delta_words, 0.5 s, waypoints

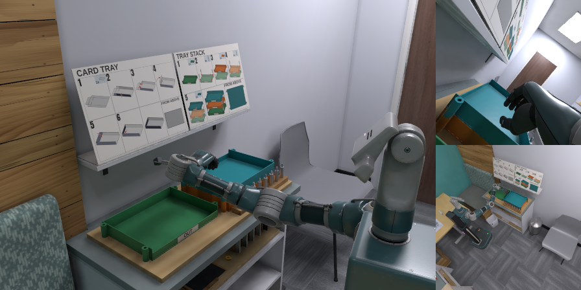R -49 612 1300, 26 81 53, 38 -59 72, 21, tips 16 30 125, 21 65 125, 4 65 125, -12 66 122, -28 68 109. Base. Camera 1566, 0 36 93, 100 0 0

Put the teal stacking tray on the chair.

R left 2 down 35 near 1 close 12t500511497i500494499m500497499r500498500l500498500 B500500500
